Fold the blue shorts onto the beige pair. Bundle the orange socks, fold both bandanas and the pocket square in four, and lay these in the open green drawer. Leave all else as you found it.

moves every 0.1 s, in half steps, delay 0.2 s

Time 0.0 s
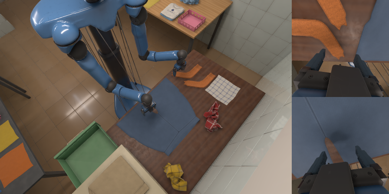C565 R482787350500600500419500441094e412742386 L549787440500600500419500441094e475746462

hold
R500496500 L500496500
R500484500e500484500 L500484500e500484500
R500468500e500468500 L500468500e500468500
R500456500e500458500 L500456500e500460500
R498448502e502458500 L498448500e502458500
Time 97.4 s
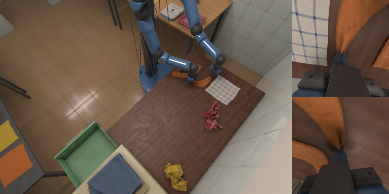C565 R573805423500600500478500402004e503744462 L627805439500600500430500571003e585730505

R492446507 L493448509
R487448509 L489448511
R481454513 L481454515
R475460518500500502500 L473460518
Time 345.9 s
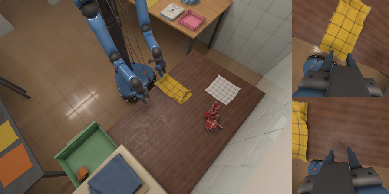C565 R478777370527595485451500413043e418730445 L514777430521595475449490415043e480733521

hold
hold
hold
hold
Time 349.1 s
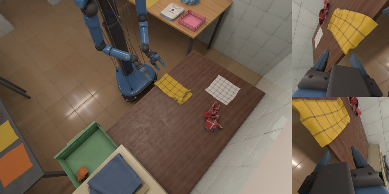C565 R486790425559549436512416448069e378739489 L513791457564548440444583507069e471740569

R500534528472486500500 L497530508502518468500
R502536526472486498500 L494530506502518468500
R500536524472486498500 L494530504504516470500
R499528520478488500500 L496524504502514476500
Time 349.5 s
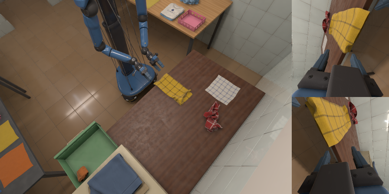C565 R486798431567534434517407469069e378739487 L512798459565534432467593515069e471740569

R501518514484490499500 L496516502501510482500
R501508508 L498508502501506490500
hold
R500500500
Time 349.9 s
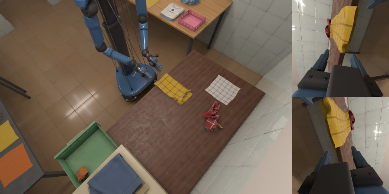C565 R486802434572526435518403482069e380740486 L511802460564526427482597519069e472740567

L500500500
R500500498500500500492 L500502500500498500492
R504504496498500498500 L504504496498498498500
R510510493494500494500 L507510489494500494500
R517516489491500493500 L513516485491500491500
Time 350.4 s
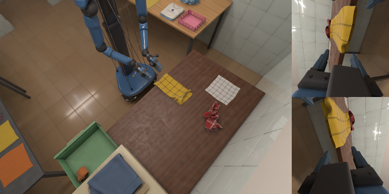C565 R486803434572525435518403482069e381740486 L511803460564526428482597519069e472741566

R523522484489500491500 L517522483489500489500
R525524484487500489500 L519524479487500489500
R523522484489500489500 L517524479489500489500
R525514480493500492500 L518514477491500493500
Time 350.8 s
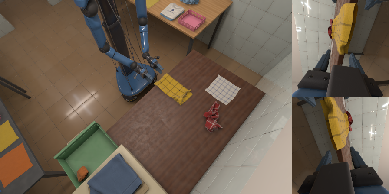C565 R490807432573516433512401489061e394741483 L514807457566516426489599511061e472741554

R526506476496500496500 L522506474
R526502474 L526502474
R524502474 L526502474
R521500479 L523500478
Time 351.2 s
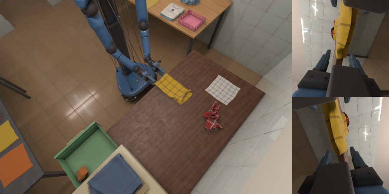C565 R495809427574508433506400494061e407740479 L519809451566509425494600506061e474739540

R515500485 L517500485
R507500491
hold
hold
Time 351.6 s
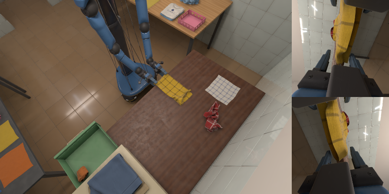C565 R499809423574509433507400494061e412739477 L523809447566509426493600506061e476738534

hold
L500500500
hold
R500498500 L500498500
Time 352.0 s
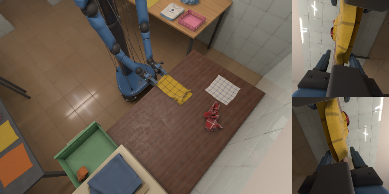C565 R499809423574509433507400494061e412739477 L523809447566509426493600506061e476738534

R500494502502500498500 L500494500500500498500
R498492504 L498492502
R496492506 L496490504
R494494506 L494492504
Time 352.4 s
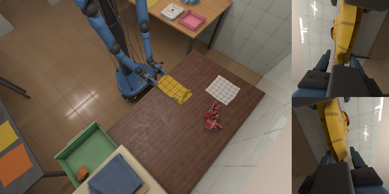C565 R499809423574509433506400493061e411739478 L523809447566508426494600506061e476738536

R494494506 L492494507
R493494509 L493494509
R491494511 L491494509
R491492509 L491492509
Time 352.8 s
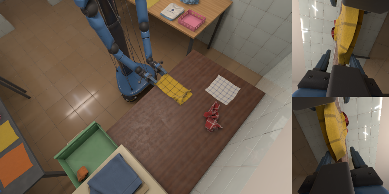C565 R498807424574509433506400493061e407740479 L522807448566508426494600506061e475739541

R492488507 L493490509
R494486506 L492488507
R494486506 L494484504
R496484502 L498484502
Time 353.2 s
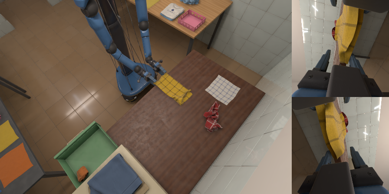C565 R497805426574509433506400493061e402741481 L520806450566509426494600506061e474740546

R500482500 L500484500
R500484500 L500484500
R502484498 L502484498
R502488498 L502486498
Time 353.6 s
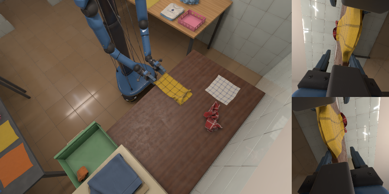C565 R496802427574509433506400493061e397741482 L520802450566509426494600506061e473741550

R504492496 L504490498
R504494496
R502496498
hold
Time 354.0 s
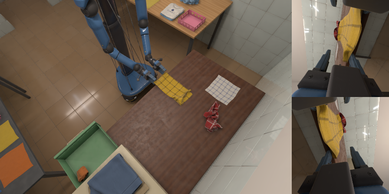C565 R497800426574509433506400493061e396741482 L520800450566508426494600506061e473741552

L500498500
hold
hold
hold
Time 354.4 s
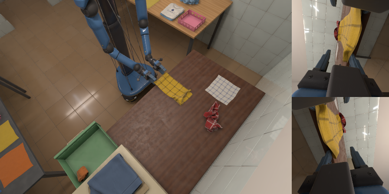C565 R497799426574509433506400493061e396741482 L520799450566508426494600506061e473741552

R500504500500502500488 L500504500500500500488
R500508500500502500476 L500508500500500502476
R500510500 L500510500
R500512500498500502464 L500512500500500500464
R500512500 L500512500
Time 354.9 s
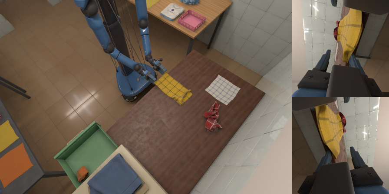C565 R497801426573509432506400494061e398741482 L520801450566509426493600506061e473741551

R500510500500500500468 L500510498500500500467
R500508500 L500510498
R500510500500500500490 L500508500500500500489
R500508500 L500508502
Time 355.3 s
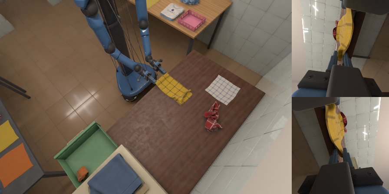C565 R497803426573509432506400494016e400741481 L520803449566509426493600506016e473740548

R498506502500500500495 L500506502500500500495
R500504502 L500506500
R500504500 L500504500
R500502500
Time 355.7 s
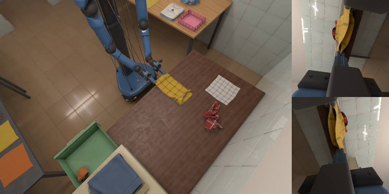C565 R496805426573509432506400494002e402741481 L520805450566509426494600506002e474740546

hold
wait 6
L500502498
hold
hold
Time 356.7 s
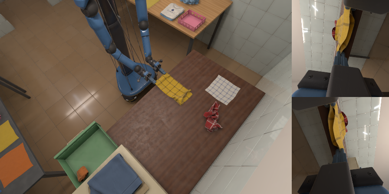C565 R496805426573509432506400494002e402741481 L520805450566509426494600506002e474740545

L500498500
hold
R500492500502500502500 L500490502502500502500
R500482498504500504500 L500480500504500504500
R500470496506500504500 L502470500504500504500
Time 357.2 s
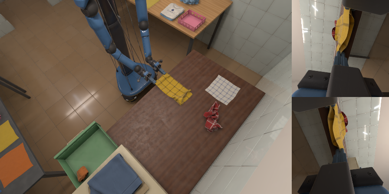C565 R496805426573509432507400494002e401741481 L520805449566509426493600506002e473740547

R500464496506500506500 L502462498506500506500
R502460496507498508500 L504458498506500506500
R504458496506498506500 L506458496506500506500
R507458491506500506500 L508460493507500508500
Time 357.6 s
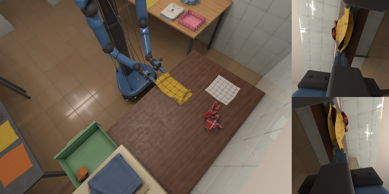C565 R497799425573515433511401489002e392741484 L521798449566515426490599511002e472741556

R509462489507500508500 L509460491507500508500
R511462489507500508500 L511460489509500507500
R511462487507500508500 L511462487509500507500
R513462487507500508500 L513462485506500506500
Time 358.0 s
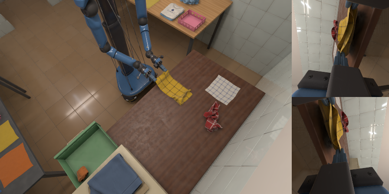C565 R498790423572522434516403484002e388741485 L523790448565522427484597516002e471741561

R515464487507500508500 L513464485506500506500
R511470489506500506500 L511472489504500506500
R507480491 L507480491
R504490496 L504488496502500502500
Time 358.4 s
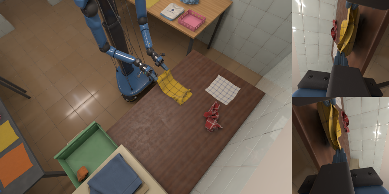C565 R501782420571529436521404479002e388741485 L525782444563529428479596521002e471741561

hold
hold
hold
hold
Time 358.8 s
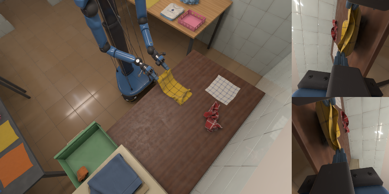C565 R502780420571530436521405478002e389741485 L526780444563531429478595522002e471741561

R506488498502500502500 L504488496
R509474491504500504500 L509474491502500502500
R513458485504500506500 L513458485504500504500
R517448483504500506500 L517448483506500506500
R519442483506500506500 L519442483506500506500
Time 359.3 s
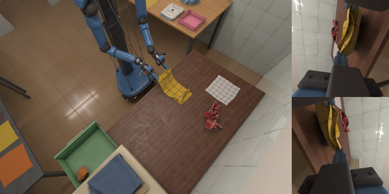C565 R503776418570533437523406476002e390741485 L527776442563532429477595523002e471741560

R519440483507500508500 L519442483506500506500
R519440483507500508500 L517440481506500506500
R519440483506500506500 L517440481506500506500
R517442483506500506500 L517440483506500506500
